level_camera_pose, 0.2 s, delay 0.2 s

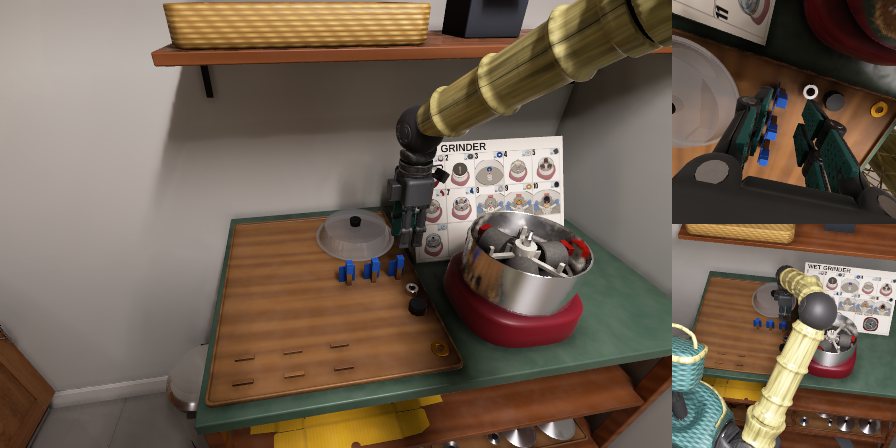R 154 425 588, 1 100 0, 16 0 -99, 36. Base. Head 8 34. Camera 566, 0 56 83, 100 0 0
R539606397501600500516500401036 B500500500 E500500

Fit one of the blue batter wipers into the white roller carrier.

R537612397500600500516500401036
